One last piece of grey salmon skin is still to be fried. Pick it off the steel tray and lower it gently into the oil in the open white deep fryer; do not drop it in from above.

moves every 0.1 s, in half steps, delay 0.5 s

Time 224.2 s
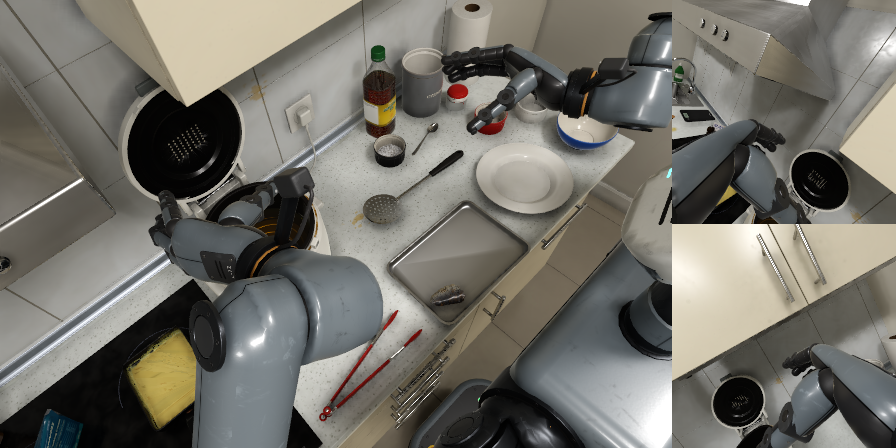C556 R535608377406533491484483597096t517487622i529606624m506607625r482607621e657636388 L457593322487543589599499515096t517513622i529394623m506393625r482393621e466631221

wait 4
Re500500500 Le498500501
hold
Re503496498 Le497502502
Re515482487
Re527468476
Re530464472
Re520468476
Re513478484
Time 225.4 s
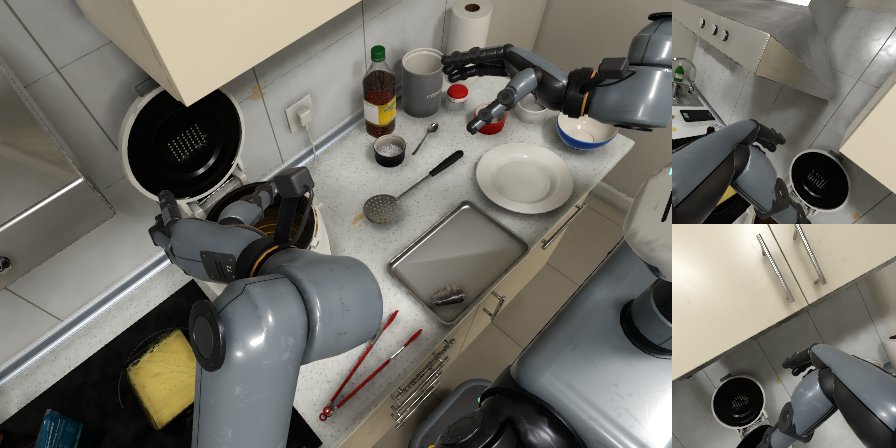C556 R535608377406533491484483597096t517487622i529606624m506607625r482607621e657636388 L457593322487543589599499515096t517513622i529394623m506393625r482393621e466632221

hold
hold
hold
hold
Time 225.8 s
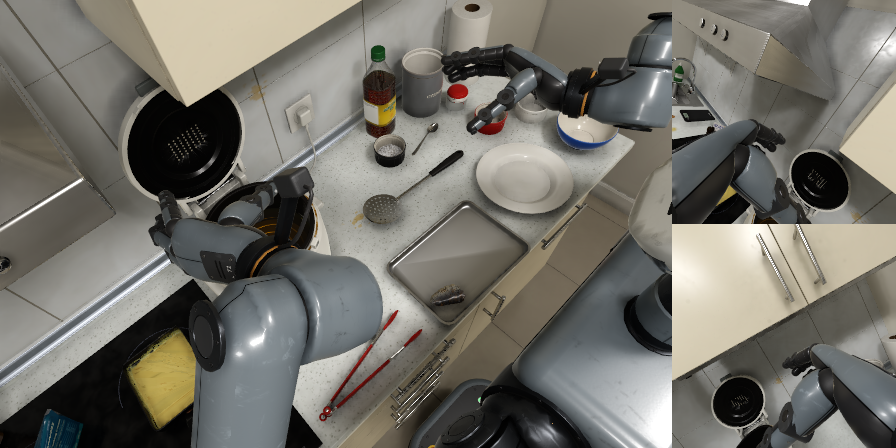C556 R535608377406533490484483597096t517487622i529606624m506607625r482607621e661631384 L458593322487543589599499515096t517513622i529394624m506393625r482393621e466632221

hold
R502498499
R500492500e502490499 L500502500e500500500
R500482500e502478499 Le500502500
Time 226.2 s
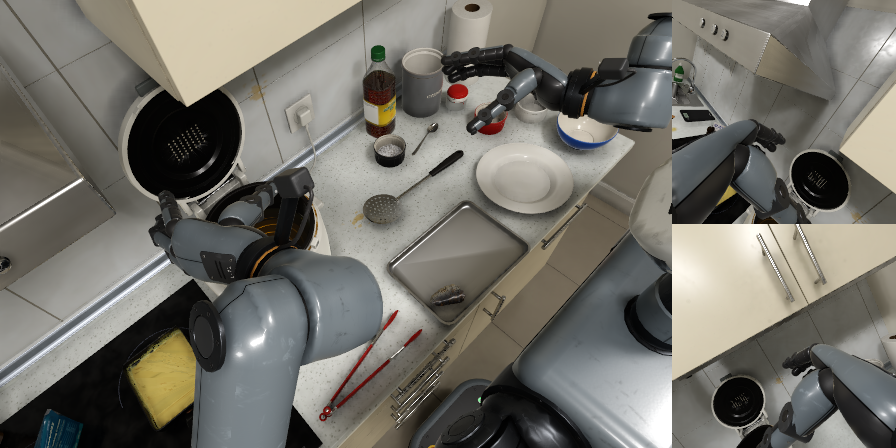C556 R535608377406533491484483597096t517487622i529606624m506607625r482607621e663628382 L457593322487543589599499515096t517513622i529394624m506393625r482393621e466632221

R500474500e502472499 Le498502501
R500470500e500470500 Le500502500
R500466500e500466500 Le502500499
R500462500e500462500 Le502500499
R500466500e500464500 L500500500e503500498
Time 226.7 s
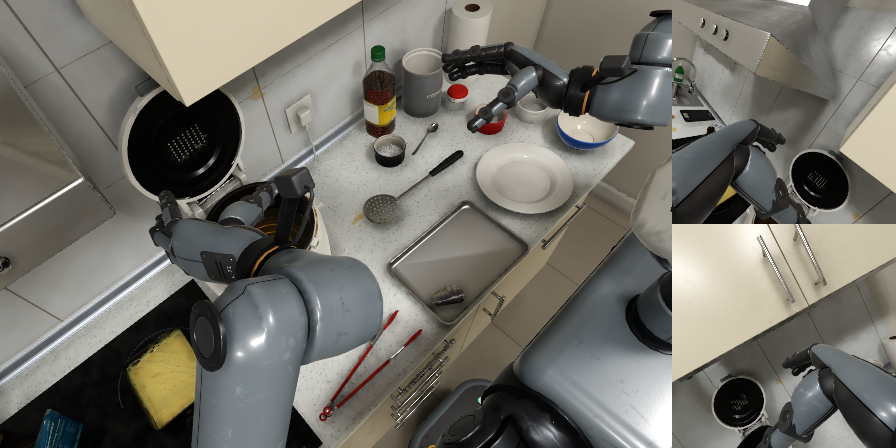C556 R535606377406533491484483597096t517487622i529606624m506607625r482607621e663626382 L457593322487543589599499515096t517513622i529394623m506393625r482393621e466632221

R500470500e500468500 Le503498498
R502476499e500476500 Le503498498
R502482499e500484500 L500498500e503498498
hold
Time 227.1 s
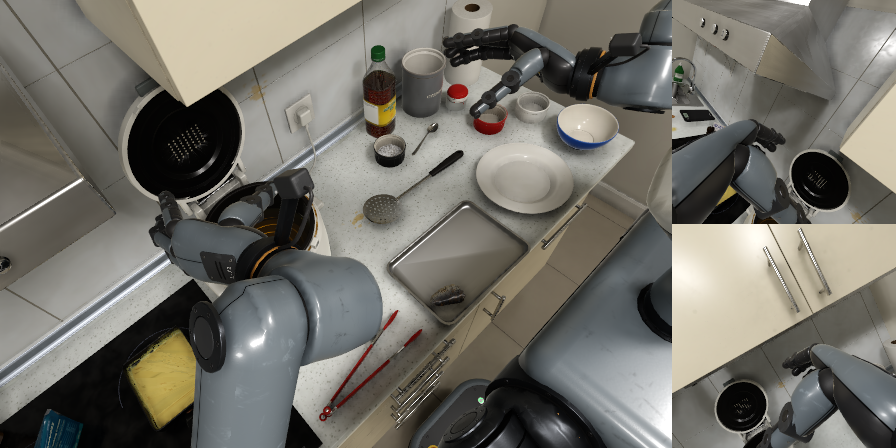C556 R535598377406533491484483597096t517487622i529606624m506607625r482607621e663618382 L457594322487543589599499515096t517513622i529394623m506393625r482393621e466632221

hold
hold
hold
hold
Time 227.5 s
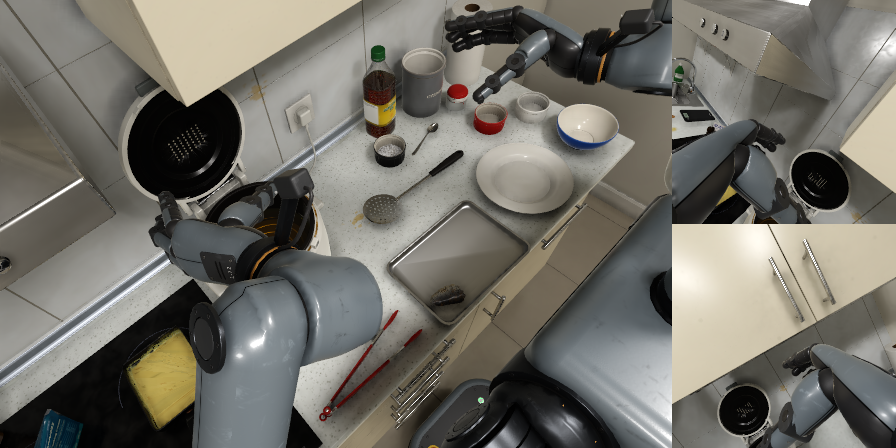C556 R535593377406533491484483597096t517487622i529606623m506607625r482607621e663613382 L457593322487543589599499515096t517513622i529394623m506393625r482393621e467632221

Rm500499500
Rm500488501r501494501
Rm500457489r503467498
Ri500499500m500442465r505439475
Rm500454455r504444454
Rm500478465r502468450
Rr500491472
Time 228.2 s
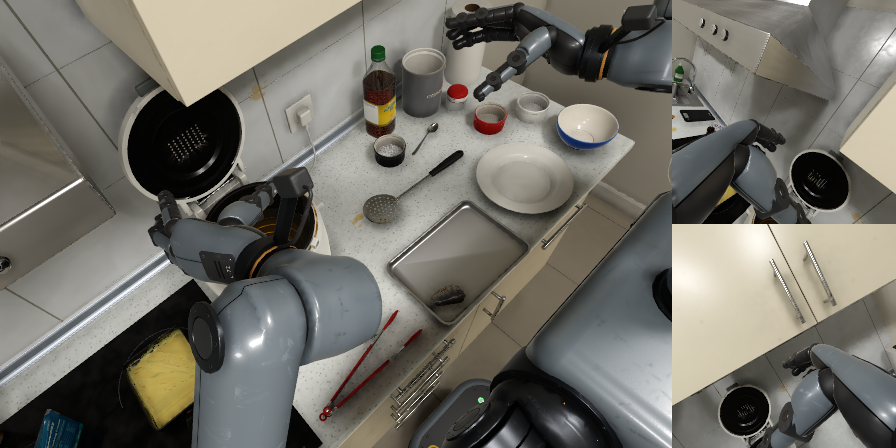C556 R535593377406533491484483597096t517487622i529606624m506606625r482607621e663613382 L457593322487543589599499515096t517513622i529394623m506393625r482393621e467632221

Rm500498493
Rm500500495r500500495
R501508504497498499500t500505501i499490501
R502524513492496498500t500510502i499485501e511528495
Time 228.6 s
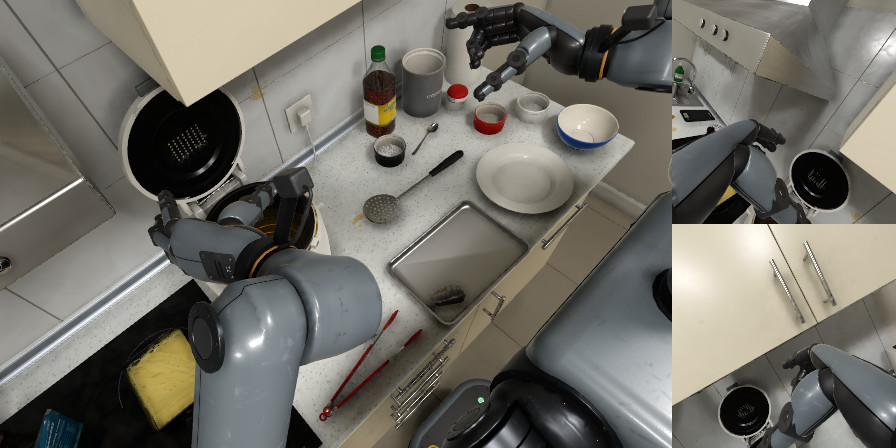C556 R535593377406533491484483597073t517487622i529605624m506549594r487549599e663613382 L457593322487543589599499515096t517513622i529394623m506393625r482393621e467632221

R506544523485492496500t500510501i499485497e517550489 L501500502
R510564532479488495500t500512500i499490496e518572480
R513580537476486493500t500511494i500494494e526580470
R513592537473486489500t500509498i500495499
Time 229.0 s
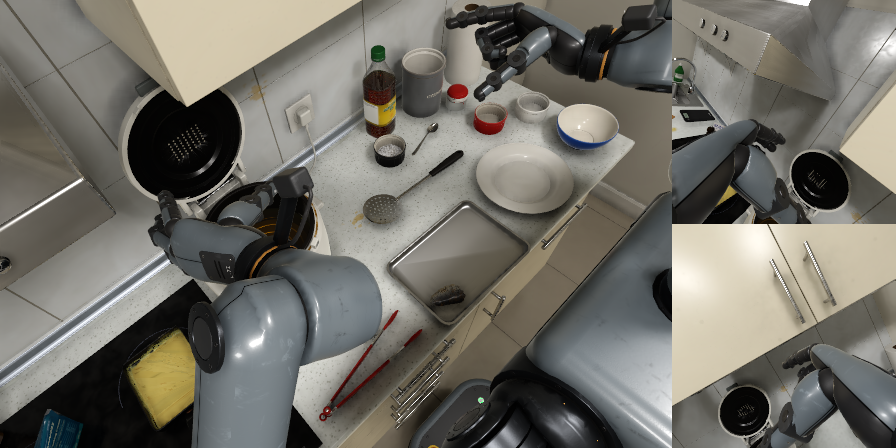C556 R535593377406533490484483597071t517487622i529605624m506544576r487540569e663614382 L457593322487543589599499515096t517513622i529394624m506393625r482393621e467631221

R512600535473486485500t500513501i499487496m500499498r500500498
R509602530473488482500t500499501i500501499m500499500r500499500
R506604527477492477500t500501497i500503500
R505606521480494475500t500506497i500498501m500500499r500500499
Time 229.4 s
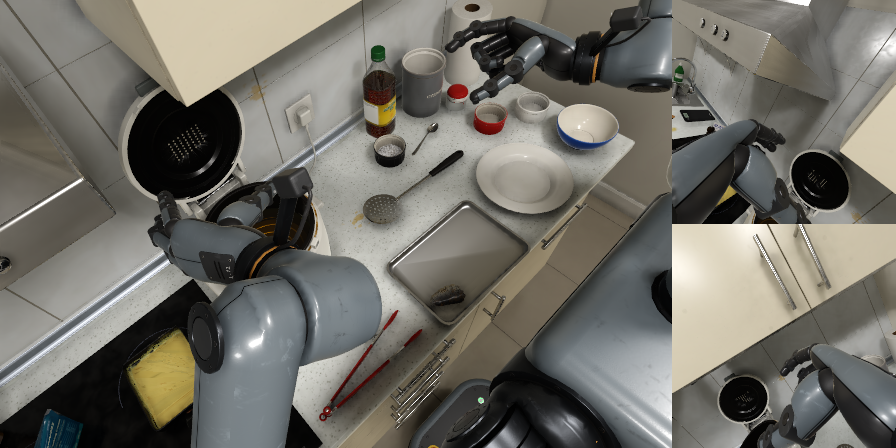C556 R536602381408534482478494597051t517499623i527587622m506544575r487541567e666623380 L457593322487543589599499515096t517513622i529394623m506393625r482393621e467631221

R503604515484496472500t500497498i500503500m500501500r500501500
R501606509487498467500t500499500i500500499e495454521
R498604501492500464500t500503500i500496499m500500499r500500499e482430534
R494600495496502462500t501513499i499488498m500500497r500500497e467406547
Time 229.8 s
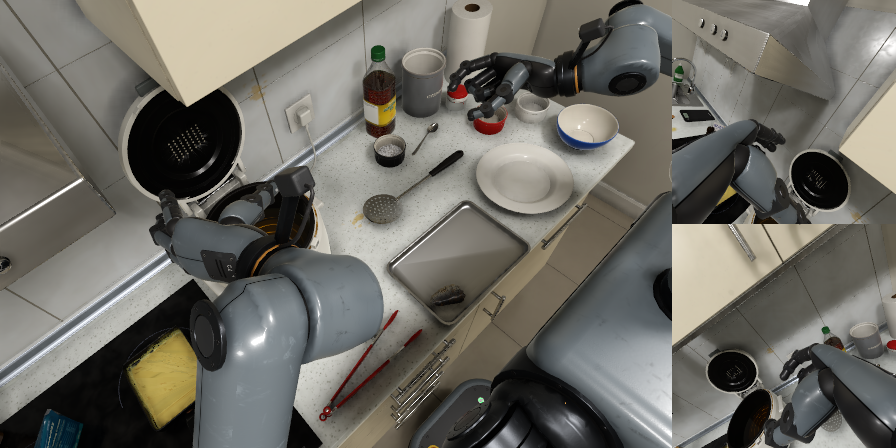C556 R539626389415539464469519593036t517510622i527580618m506543574r487540566e671635372 L458593322487543589599499515096t517513622i529394623m506393625r482393621e467631221

R490588490498502462500t500511499i499490498e451390553
R494566492501504470500t500505499i500496499m500500497r500500497e452430543
R497548495503504476500t499488498i501512501m500500503r500500503e468508534
R498546489504504478500e470564535
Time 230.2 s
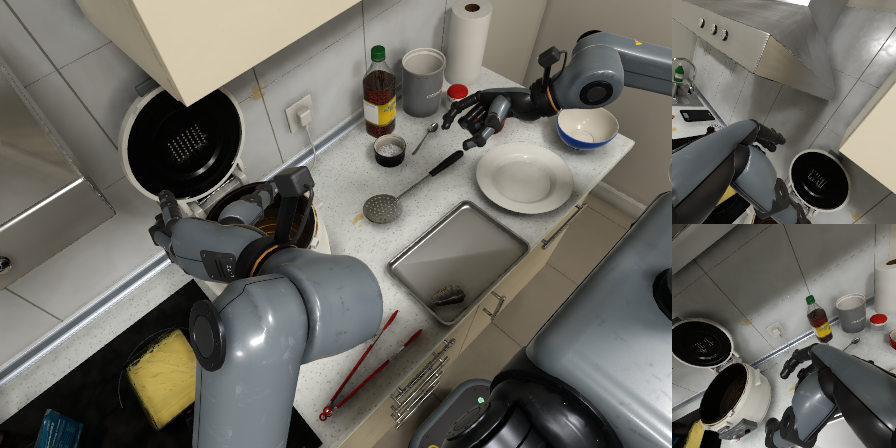C556 R540647391425550457471534590038t517509620i527582619m506544574r487541566e670631374 L458593322487543589599499515096t517513622i529394623m506393625r482393621e467631221

R496558483505504472500
R491572477508504466500t500496499
R487582467511504463500
R487588460514502464500i500501500e416576536
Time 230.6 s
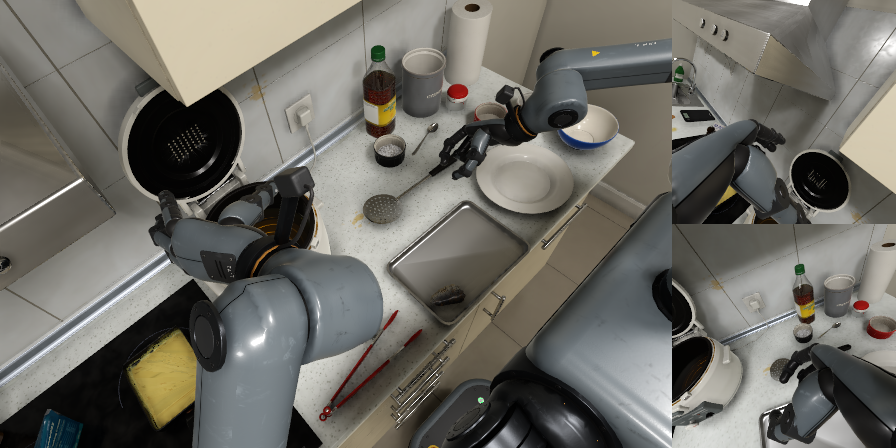C556 R539666390439566457483541589021t517520619i526572617m506544571r487541563e661613384 L457593322487543589599499515096t517513622i529394623m506393625r482393621e467631221

R494590453517500469500
R503590444519498475500
R512588436519496485500
R517582433518492495500
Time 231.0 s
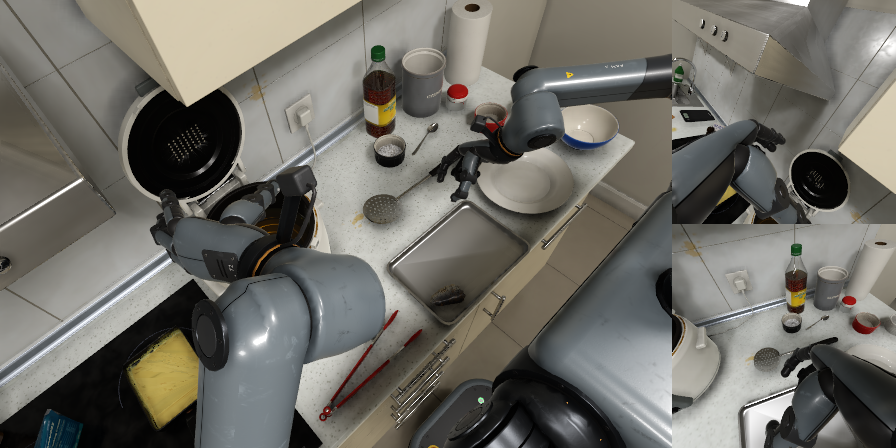C556 R538682386455581463496540592040t517508617i527584618m506544575r487541566e647634394 L458593323487543589599499515096t517513622i529394623m506393625r482393621e467631221

R517564440517490503500
R517544450514490507500
R514536454511492509500
R513532455510492510500e466482521
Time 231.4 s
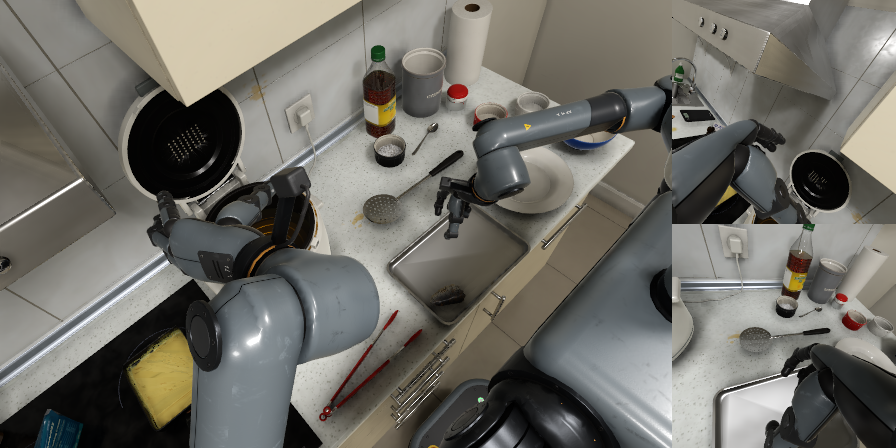C556 R538702376473593473503528596041t517507617i527585618m506544575r487541567e633648397 L457593322487543589599499515096t517513622i529394623m506393625r482393621e467631221

R513526462508490509500e413430557
R512520472506492508500e376406560
R514518474505494507500e356406545
R514516478505494507500e344412519
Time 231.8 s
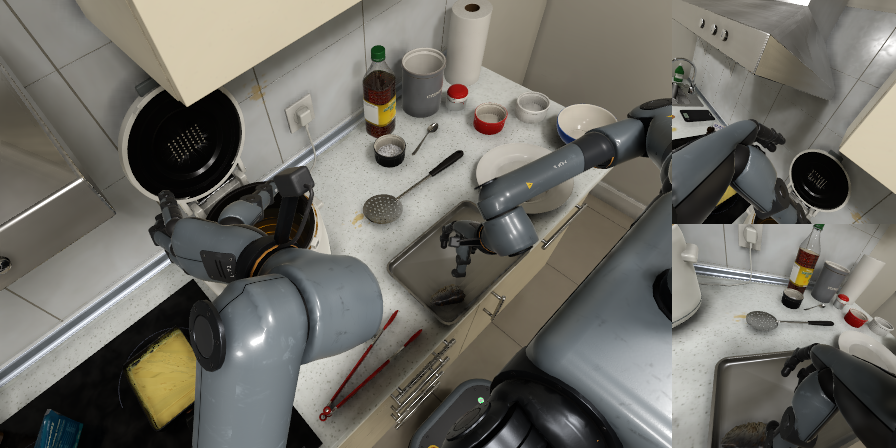C556 R542715364473595483496516599041t517507617i527585618m506544575r487541567e632656393 L457593322487543589599499515096t517513622i529394623m506393625r482393621e467631221

R516514477505494507500e342430492
R516512484506494505500e361448474
R511506495e414468477
R504502499502500499500e469488490
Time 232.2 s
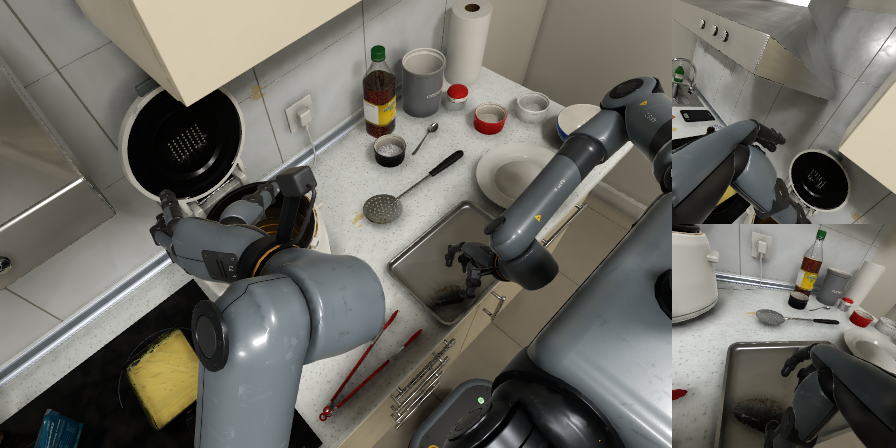C556 R544720357466593486489511599041t517507617i527585618m506544575r487541567e616644402 L458593322487543589599499515096t517513622i529394623m506393625r482393621e467631221

hold
hold
R488502503502498496500e480490492
R472506509504496495500e461476485
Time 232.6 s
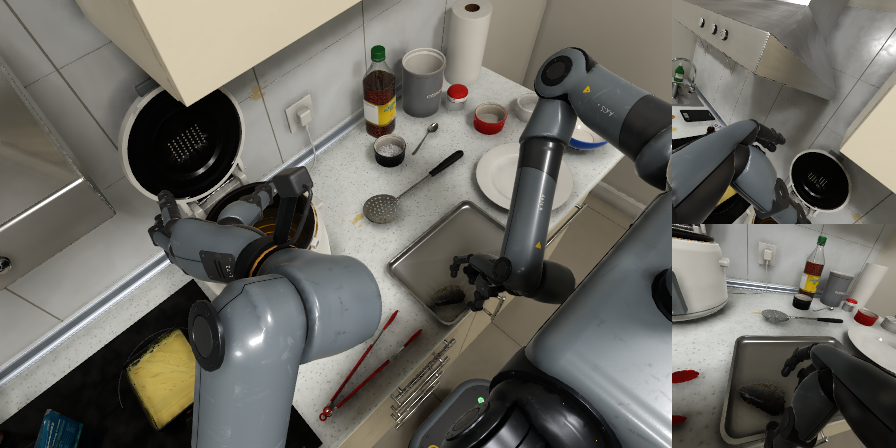C556 R546724352460591488483505598041t517507617i527585618m506544575r487541567e581628401 L457593322487543589599499515096t517513622i529394623m506393625r482393621e466631221

R460514513504496492500e464480486
R457522512503498491500
R471522510503498493500
R487520506
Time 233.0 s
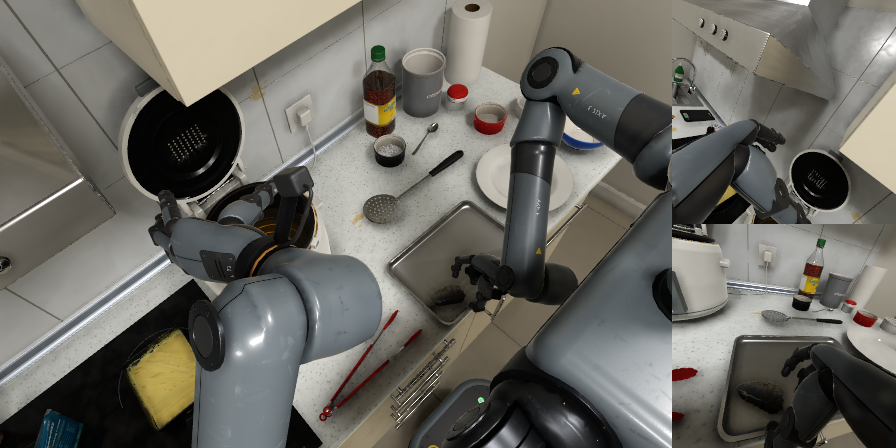C556 R547724353461591489484505599041t517507617i527585618m506544575r487541567e579627400 L458593323487543589599499515096t517513622i529394623m506393625r482393621e467631221

R499512503
hold
R499500498
R499500498499500498500
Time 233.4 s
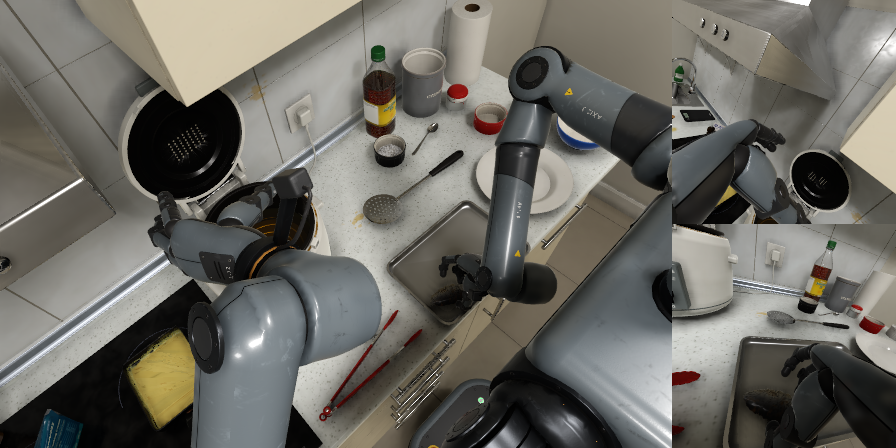C556 R538727355466594491481503598041t517507617i527585618m506544575r487541567e573625398 L457593322487543589599499515096t517513622i529394623m506393625r482393621e467631221

hold
hold
hold
R501504502
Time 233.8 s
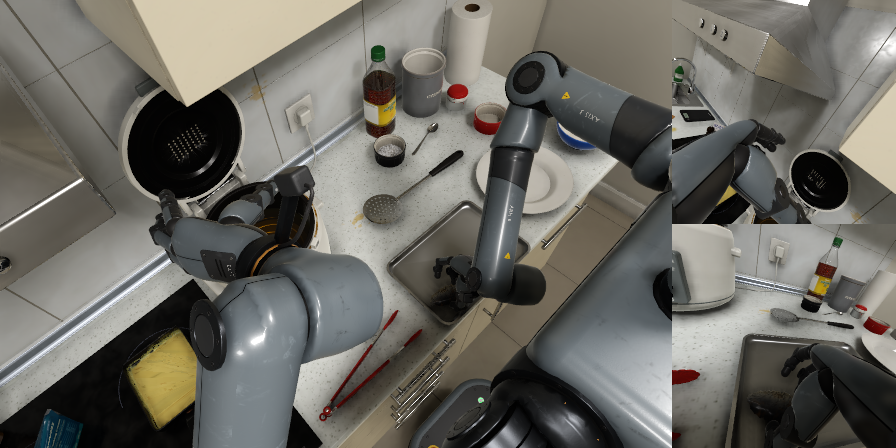C556 R538729356467594491481503598041t517507617i527585618m506544575r487541567e573626397 L458593322487543589599499515096t517513622i529394624m506393625r482393621e467631221

R500508500
R499512498
R500512500
R500512500
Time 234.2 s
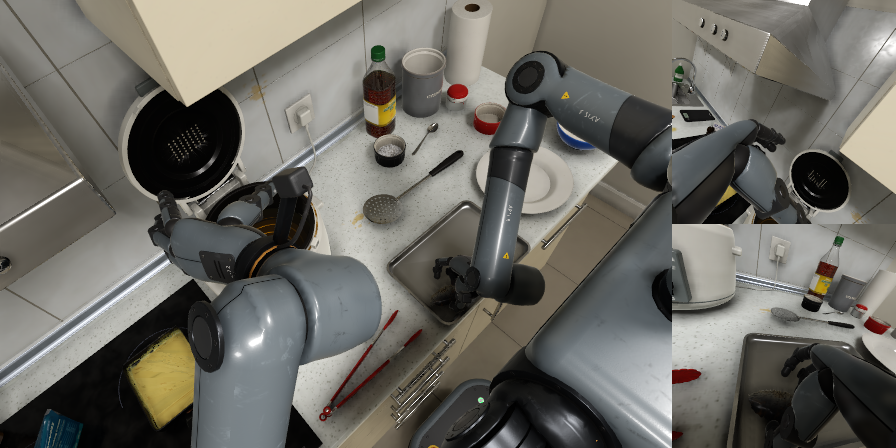C556 R538730355468594490481504598041t517507617i527585618m506544575r487541567e573626397 L457593322487543589599499515096t517513622i529394623m506393625r482393621e467631221

R500500500
hold
hold
hold
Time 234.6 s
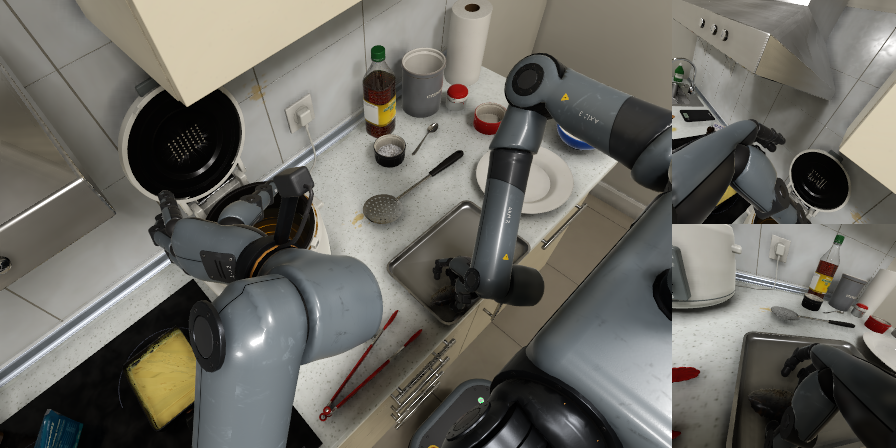C556 R537731355467594490481504598041t517508617i527585618m506544575r487541567e573628397 L457593322487543589599499515096t517513622i529394623m506393625r482393621e467631221

hold
hold
R499498506
R498498511
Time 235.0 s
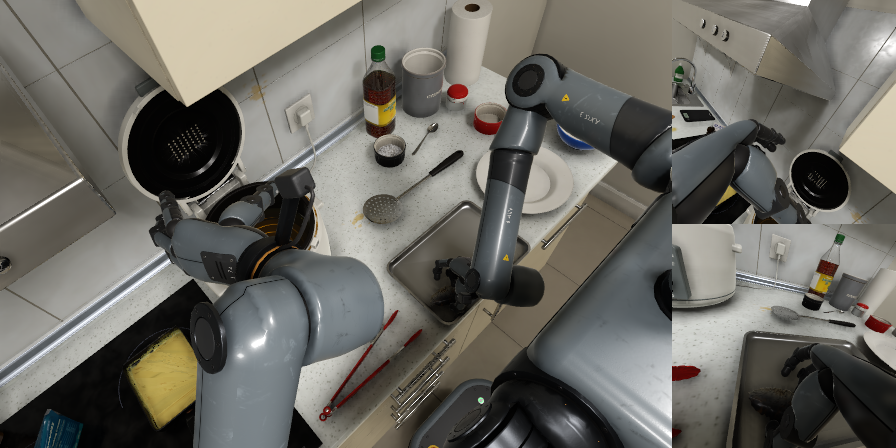C556 R538731355468594490481504598041t517507617i527585618m506544575r487541567e573628397 L458593322487543589599499515096t517513622i529394623m506393625r482393621e467631221

R496498519
R494500526
R493500529
R494500523
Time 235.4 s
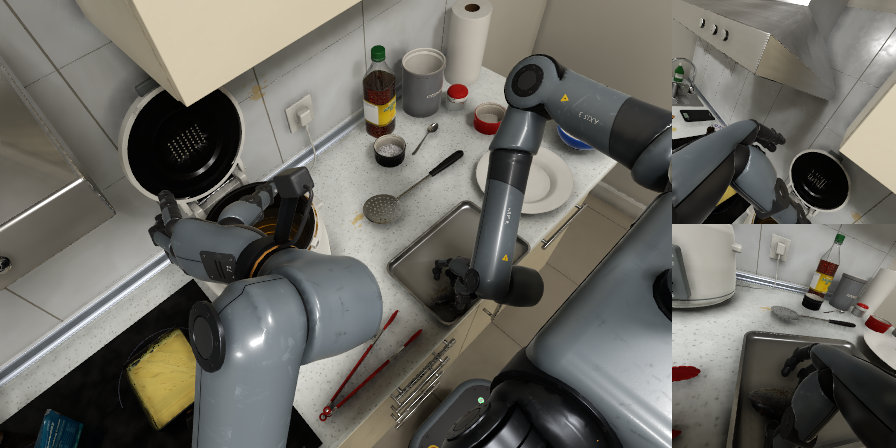C556 R537731355468594490481504598041t517508617i527585618m506544575r487541567e573627397 L457593322487543589599499515096t517513622i529394623m506393625r482393621e467631221

R497500514
hold
hold
hold
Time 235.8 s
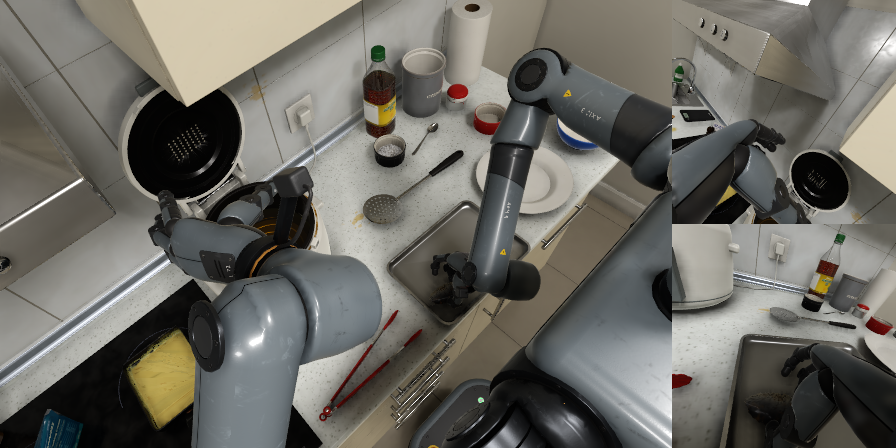C556 R536731360467594490481504598041t517507617i527585618m506544575r487541567e575624399 L457593322487543589599499515096t517513622i529394623m506393625r482393621e467631221

R502500496500498500500t500505493i499495493
R503500491500496500500
R505502487501494502500t500505493i500495493
R507506486501494502500t500502499i500499500
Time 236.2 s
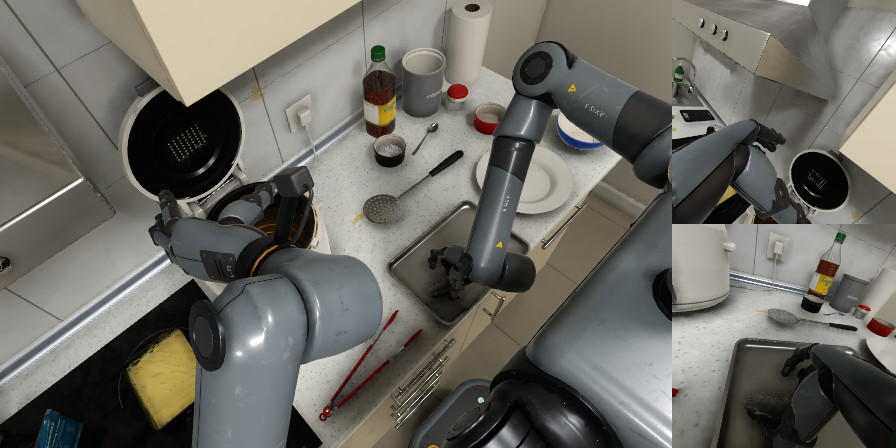C556 R536731363468594490481504598041t517507617i527585618m506544575r487541567e576623399 L457593322487543589599499515096t517513622i529394623m506393625r482393621e467631221

R505508489500494500500t501504500i500496499m500500499r500500499
R503510493t500502498i500498498m500500501r500499500
R502510496t500503499i500497499m500500499
R502510499t500507499i499494499m500500497r500500497
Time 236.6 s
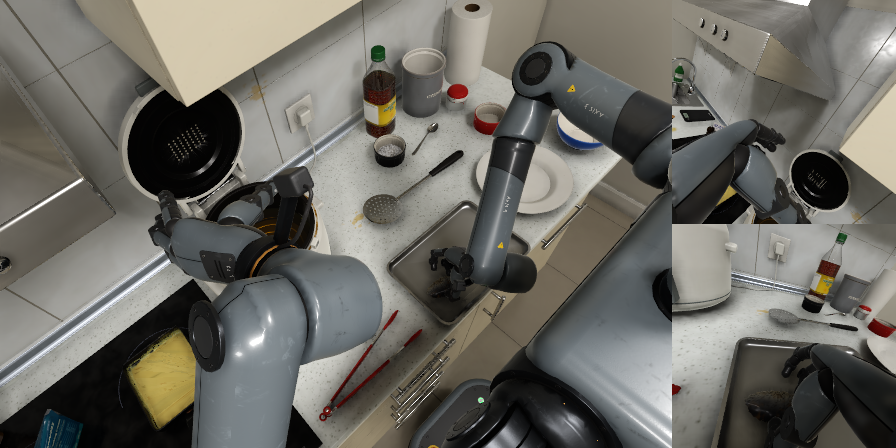C556 R536731361468594490479503598034t517512611i527580612m506544575r487541567e575624399 L457593322487543589599499515096t517513622i529394623m506393625r482393621e467631221

Rt500500499i500501499m500500501r500500501
Rt500499499m500500501r500500501
R499504503t499496499r500500502
hold
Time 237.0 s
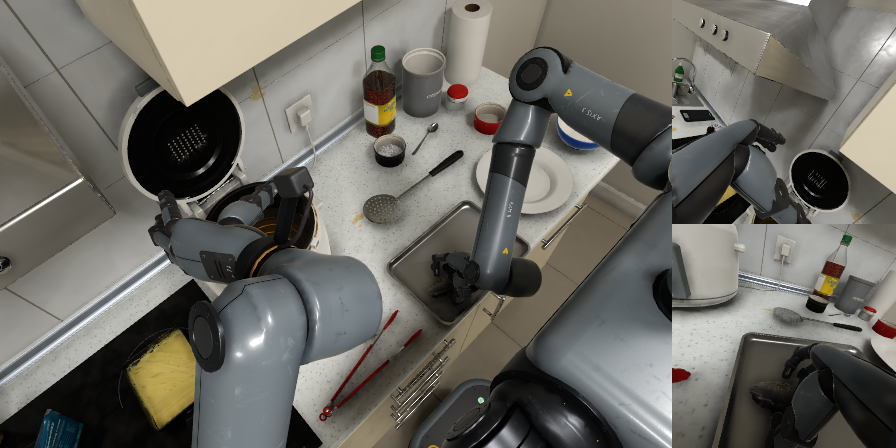C556 R537733359468594489476503597029t517515609i527577610m506544575r487540566e574626398 L457593322487543589599499515096t517513622i529394623m506393625r482393621e467631221

Rt499497500
Rt500504500i500496501
hold
R502504499i500495500
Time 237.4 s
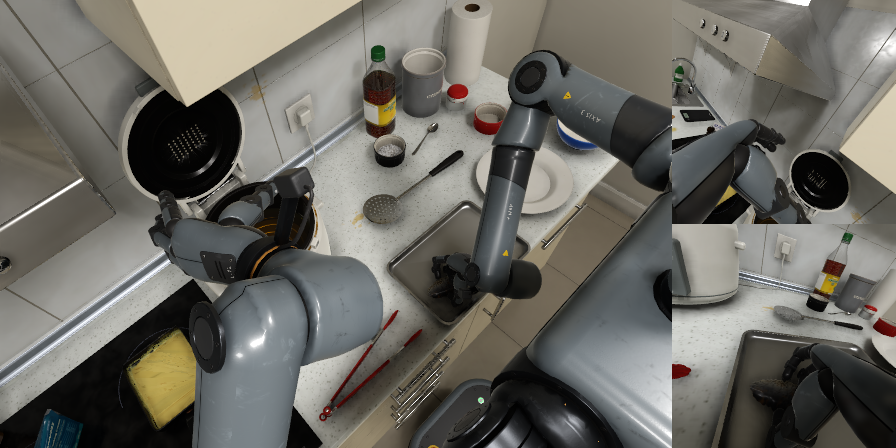C556 R537734359468594489476503597027t518517608i527577609m506544575r487540567e574626398 L457593322487543589599499515096t517513622i529394623m506393625r482393621e467631221

Rt500503500i500495500
Rt500503500i500495500
Rt500499500i500499500m500500499r500500499
Rm500500498r500500498
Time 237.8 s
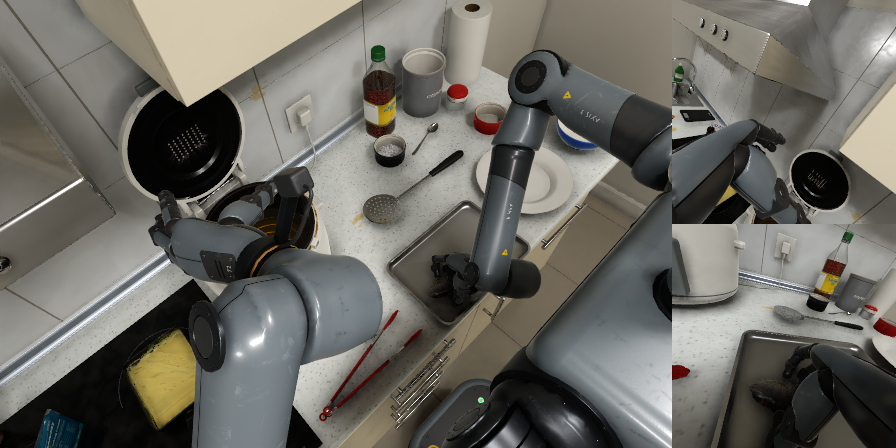C556 R537734359468594489476503597026t518517608i527576609m506544575r487540567e574626398 L457593322487543589599499515096t517513622i529394623m506393625r482393621e467631221

Rm500500497r500500497
R502504499
Rt500501500i500498500m500500498r500501498
hold
R500496500t500502500m500500499r500501499
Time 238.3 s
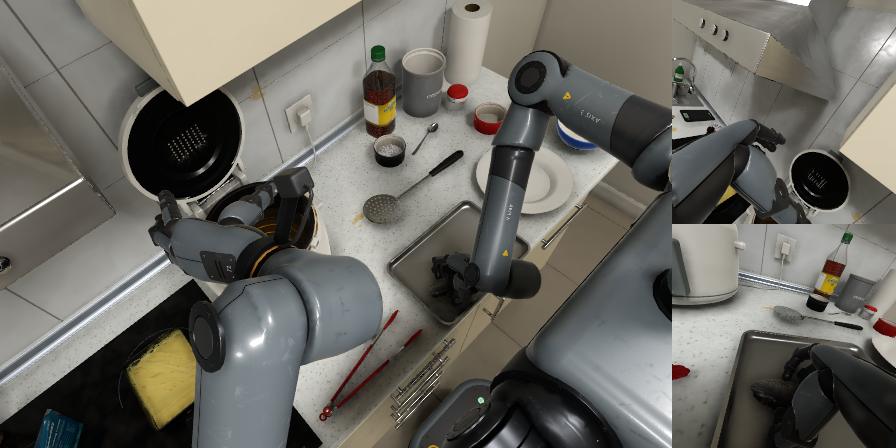C556 R537734359468594489476503597023t518519607i526573609m506544573r487540565e574626398 L457593322487543589599499515096t517513622i529394623m506393625r482393621e467631221

R500492500m500500498r500500499
R500482500t500502500i500497499r500500498
R502472499
R500468500
R500468500
R500474500
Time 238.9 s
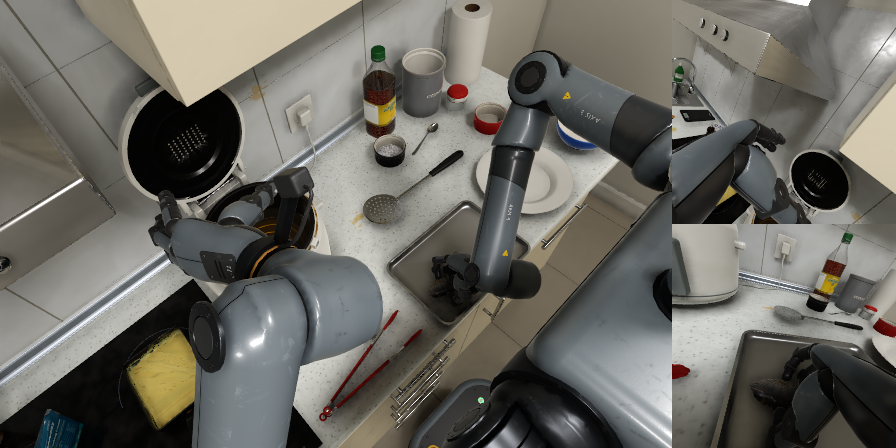C556 R537734359468594489476503597023t518519607i526573609m506544571r487541563e574626398 L457593322487543589599499515096t517513622i529394623m506393625r482393621e467631221

hold
hold
hold
R486488490503502508500
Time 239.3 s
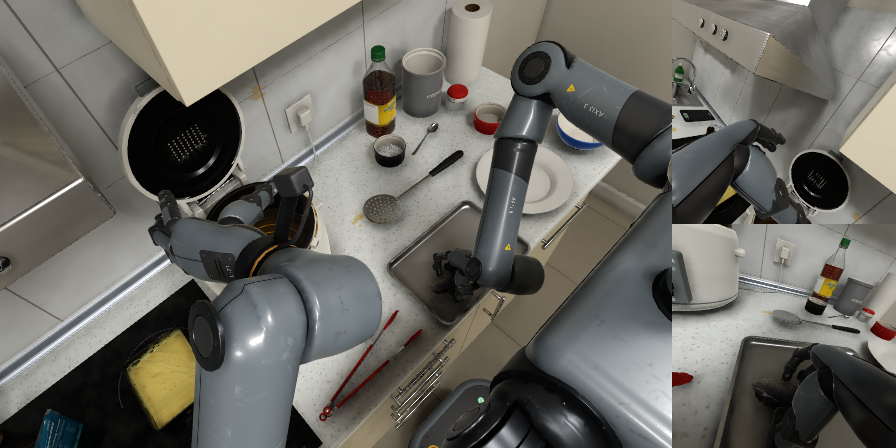C556 R537728359468594489476503597022t518519608i526572609m506544569r487541561e575621399 L457593322487543589599499515096t517513622i529394623m506393625r482393621e467631221

R468474478506506515500
R452464465506510520500
R439456460509514523500e446516467
R429448456511514527500e417492445
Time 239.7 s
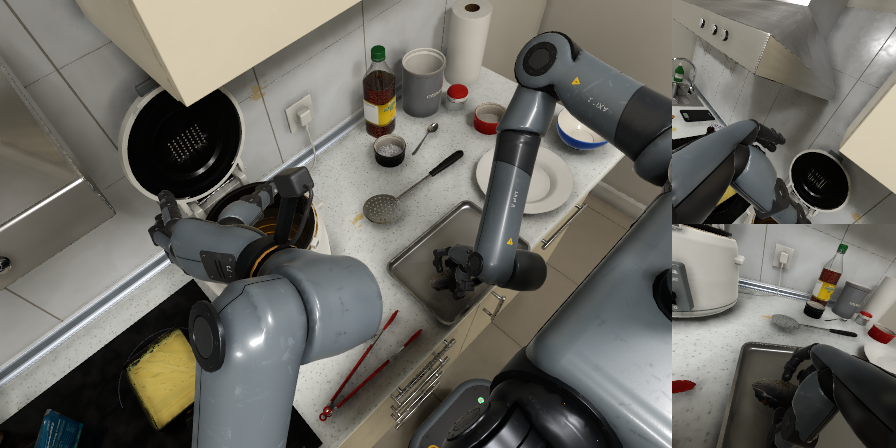C556 R537725359468594489476503597022t518519608i526572609m506544569r487541561e576619399 L457593322487543589599499515096t517513622i529394623m506393625r482393621e467631221

R423442458511514527500e407470428
R421440462510512522500e430472436
R418436469510510518500e459482461
R420434482506508508500
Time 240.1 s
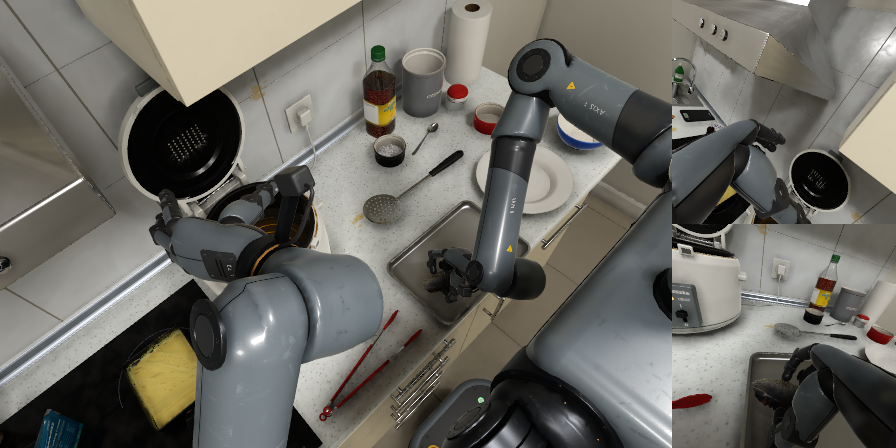C556 R529719354457590495481497598022t518519608i526572609m506544569r487541561e568623395 L458593322487543589599499515096t517513622i529394623m506393625r482393621e467631221

R421432498502504499500
R428434518495498486500
R437440536493492476500
R447448546493488468500
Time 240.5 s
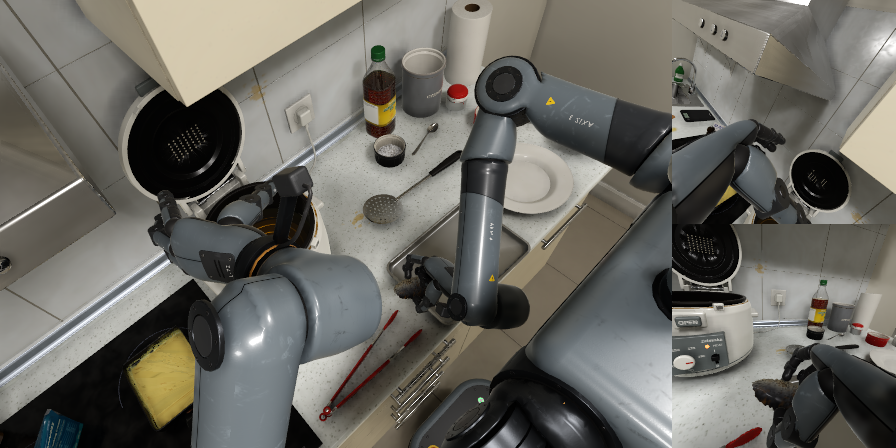C556 R512706346442581506492487599022t518519608i526572609m506544569r487541561e553617383 L457593322487543589599499515096t517513622i529394623m506393625r482393621e467631221

R453456549492486467500
R450458551494484466500
R442460554496480466500
R434462552501478470500
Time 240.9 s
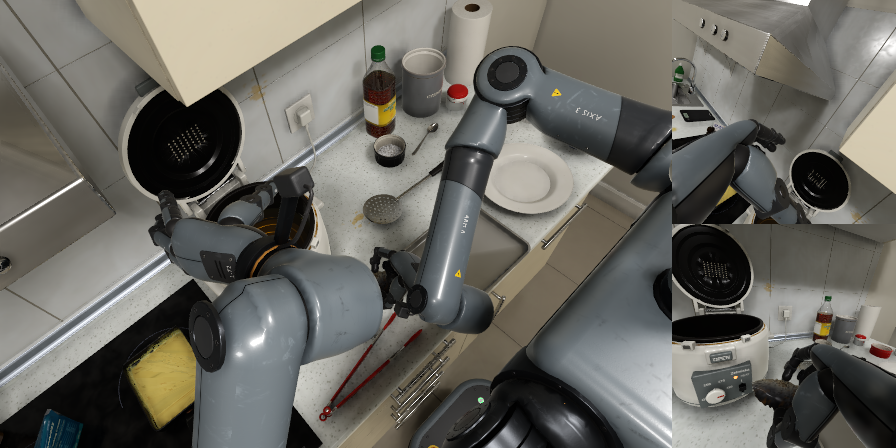C556 R496692347446584507493487599022t518519608i526572609m506544569r487541561e556607384 L457593322487543589599499515096t517513622i529394623m506393625r482393621e467631221

R427466552505474472500
R420468552507472476500
R417472549511470480500
R417480545516468484500
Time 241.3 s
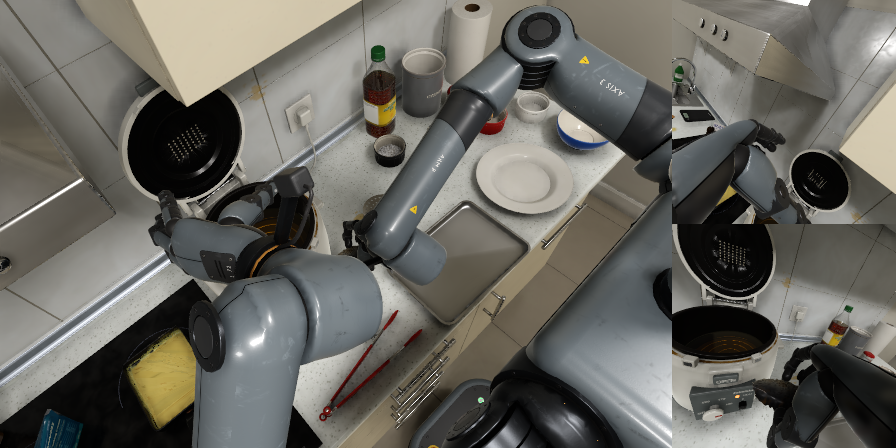C556 R485682357469595498481495598022t518519608i526572609m506544569r487541561e562599388 L458593322487543589599499515096t517513622i529394623m506393625r482393621e467631221

R417490542517468486500
R421510540515468487500
R426534536515468487500
R438564530515468487500
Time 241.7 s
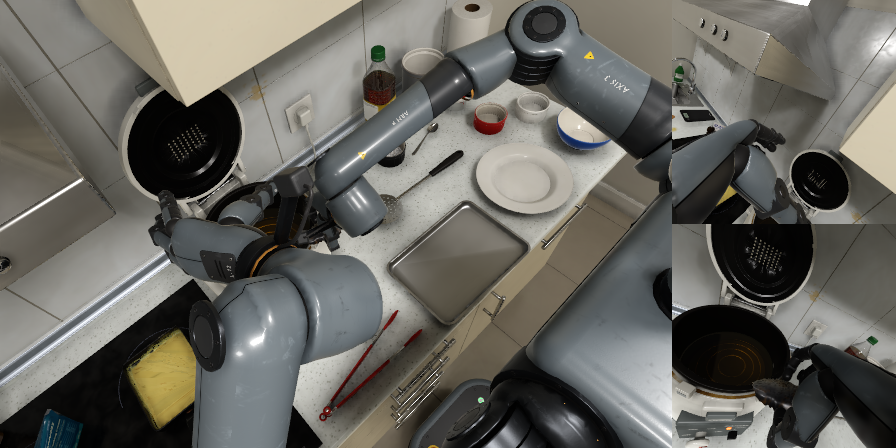C556 R470675369489599498462498592022t518519608i526572609m506544569r487541561e558599385 L457593322487543589599499515096t517513622i529394623m506393625r482393621e467631221

R453586523515472487500
R469592514512478489500
R481586508510484493500
R489572502507488495500
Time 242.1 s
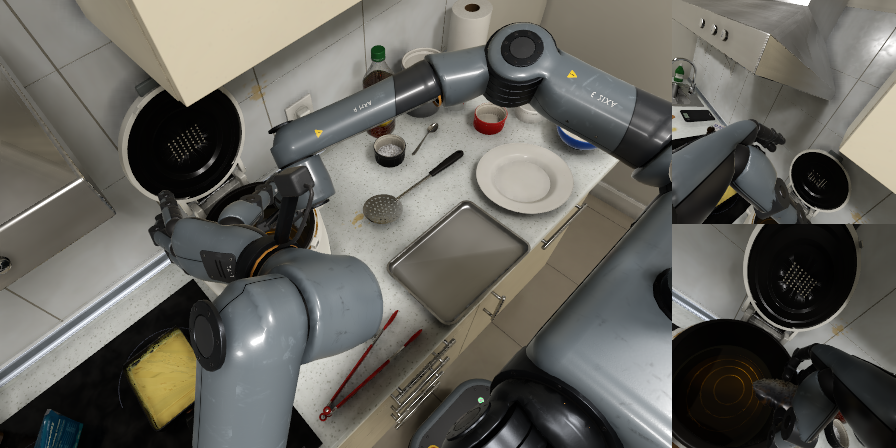C556 R453674378500600508441494580022t518519608i526572609m506544569r487541561e549606376 L457593322487543589599499515096t517513622i529394623m506393625r482393621e467631221

R494562499505492497500
R497550499503494498500e496544476
R499538498e500536486
R500528500502498499500e501526487
